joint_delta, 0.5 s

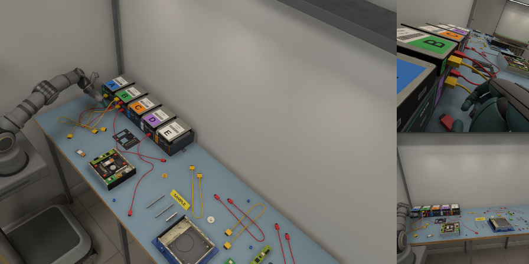R joints -12 71 34 54 100 -88 -15, 612 120 27, 46 -14 -87, -20 -98 5, 8, tips 14 24 90, 15 54 91, 6 36 62. Torso joints 564. Base. Camera -26 -1078 1203, 54 45 -72, 71 -70 10

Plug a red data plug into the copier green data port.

R514425520618521479554501t500500501i500500500m499500500 B500500500
